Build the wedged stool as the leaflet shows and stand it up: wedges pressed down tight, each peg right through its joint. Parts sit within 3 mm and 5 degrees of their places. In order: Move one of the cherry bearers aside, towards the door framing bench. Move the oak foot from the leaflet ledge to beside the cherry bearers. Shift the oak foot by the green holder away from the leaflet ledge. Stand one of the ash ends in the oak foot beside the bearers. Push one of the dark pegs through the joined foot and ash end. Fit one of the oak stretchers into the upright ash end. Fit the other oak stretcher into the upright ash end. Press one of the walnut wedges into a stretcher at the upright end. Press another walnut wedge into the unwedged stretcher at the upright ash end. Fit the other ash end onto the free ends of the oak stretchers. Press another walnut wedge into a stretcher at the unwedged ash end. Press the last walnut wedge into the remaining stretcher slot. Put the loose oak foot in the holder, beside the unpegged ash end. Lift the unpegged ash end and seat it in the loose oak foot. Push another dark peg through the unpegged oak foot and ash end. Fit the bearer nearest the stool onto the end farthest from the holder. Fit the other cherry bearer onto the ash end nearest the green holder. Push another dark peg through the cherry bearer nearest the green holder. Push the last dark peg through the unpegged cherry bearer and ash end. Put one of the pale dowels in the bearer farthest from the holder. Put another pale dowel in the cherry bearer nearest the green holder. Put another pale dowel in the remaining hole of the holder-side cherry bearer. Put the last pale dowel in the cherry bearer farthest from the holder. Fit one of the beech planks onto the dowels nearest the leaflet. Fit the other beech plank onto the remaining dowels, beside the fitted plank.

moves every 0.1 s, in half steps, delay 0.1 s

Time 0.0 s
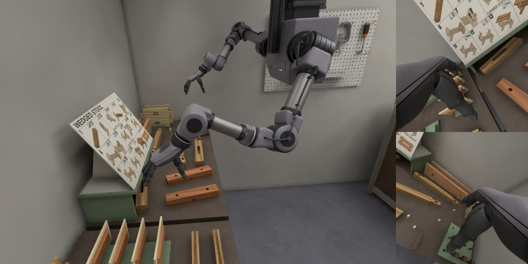C524 R493573594500600500400500496096t515488623i526605624m505606625r484606622l460602603e573485642 L470597396500600500600500504095t515512623i526395624m505394625r484394622l460398603e568576415

hold
L506494500t500497501i500503501m500504500r500504500l501503501
L516484500t500493501i499507501m500507500r501507500l501505503
L530474504500502500500t500490501i499510501m500510500r501510500l501507503
L541468513501506498500t500489500i499510500m500510500r501510500l501506503
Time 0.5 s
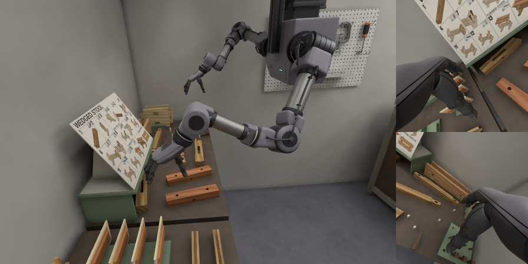C524 R493573594500600500400500496096t515488623i526605624m505606625r484606622l460602603e573485642 L474594396500600500600500504088t515505624i525402626m505401625r485401622l461403606e571577412

L539476528503516497500t500490500i499509500m500511500r501510500l501505502
L529498543504526495500t500496500i500501500m500501500r501506500l501505502
L522516555505532494500t500484500i499508500m500505500r500505500l501506502
L515522563505534494500t500497500i500502500m500503500r500502500
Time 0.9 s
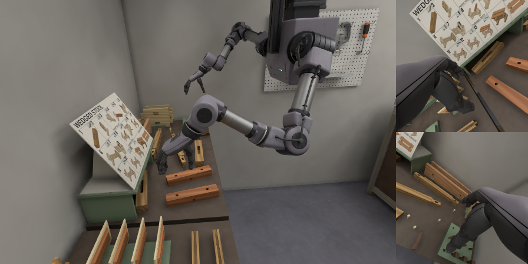C524 R493573594500600500400500496096t515488623i526605624m505606625r484606622l460602603e573485642 L481593405503600501599498487069t515494625i524410626m505408625r485411622l463410609e576578410

L513524563505536497500i500503500m500504500
L512522560506536500500
L515520560506538500500
L517518561506538500500
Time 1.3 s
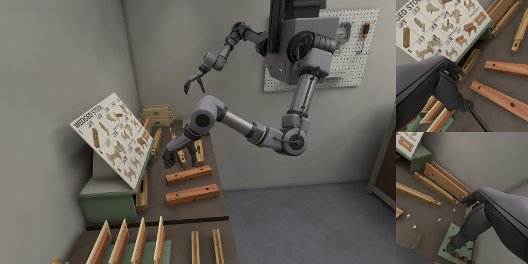C524 R493573594500600500400500496096t515488623i526605624m505606625r484606622l460602603e573485642 L484598419505600504591497460065t515493624i524413626m505412625r486412622l463412609e576581415

L515520560506536500500
L517526558506536502500
L518542554503538503500
L523562551499538504500
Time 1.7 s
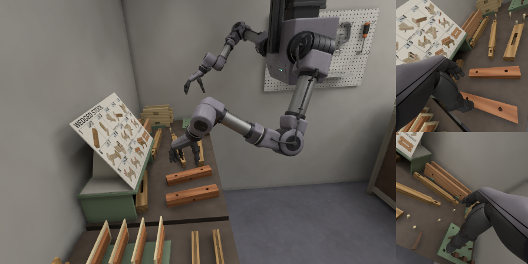C524 R493573594500600500400500496096t515488623i526605624m505606625r484606622l460602603e573485642 L488604431505600505576499436065t515493624i524413626m505412625r486412622l463412609e577584422

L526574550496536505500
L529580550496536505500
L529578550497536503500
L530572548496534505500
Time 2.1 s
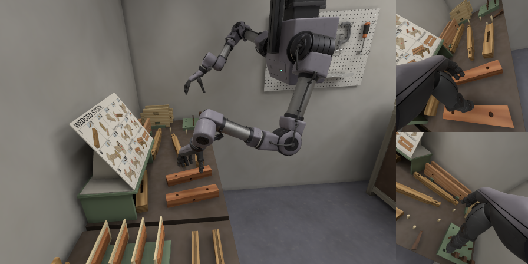C524 R493573594500600500400500496096t515488623i526605624m505606625r484606622l460602603e573485642 L494621442502600501555500417065t515493624i524413626m505412625r486412622l463412609e581589433

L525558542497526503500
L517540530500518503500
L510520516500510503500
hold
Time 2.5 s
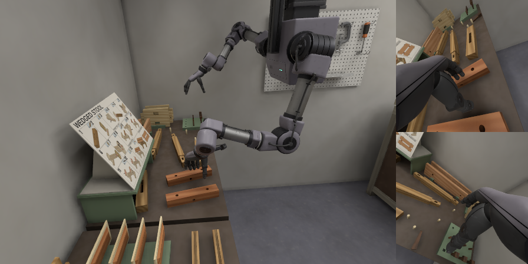C524 R493573594500600500400500496096t515488623i526605624m505606625r484606622l460602603e573485642 L498630449500600500542500409065t515493624i524413626m505412625r486412622l463412609e584591440

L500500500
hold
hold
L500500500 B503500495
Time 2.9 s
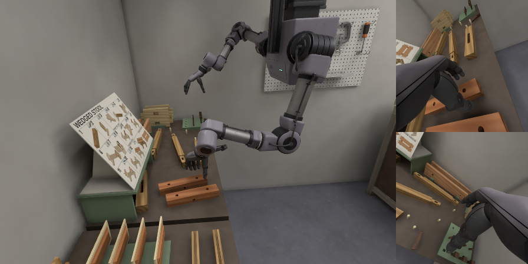C524 R493573594500600500400500496096t515488623i526605624m505606625r484606622l460602603e573485642 L498631449500600500542500409065t515493624i524413626m505412625r486412622l463412609e584591440

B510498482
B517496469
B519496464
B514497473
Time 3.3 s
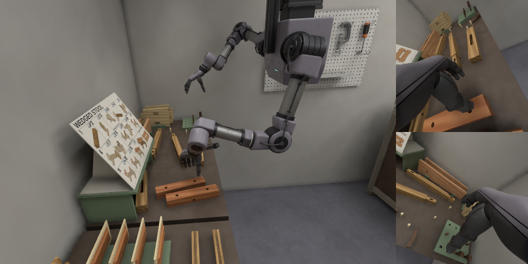C524 R494573604500600500400500503096t515488623i526605624m505606625r484606622l460602603e578485646 L487630460500600500535500406065t515493624i524413626m505412625r486412622l463412609e572591443

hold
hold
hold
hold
